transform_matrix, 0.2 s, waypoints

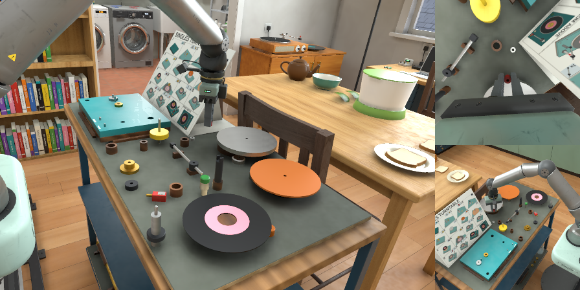R 622 134 892, 0 1 -100, 64 77 0, 15. Base. Camera 155 -609 1249, 51 74 -44, 85 -53 8
matrix: -0.765 0.644 0.000 0.622 0.644 0.765 0.005 0.134 0.003 0.004 -1.000 0.892; gripper: 0.015
base: 0.000 0.000 0.000

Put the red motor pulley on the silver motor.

matrix: -0.765 0.644 -0.002 0.600 0.644 0.765 0.003 0.183 0.003 0.001 -1.000 0.913; gripper: 0.000
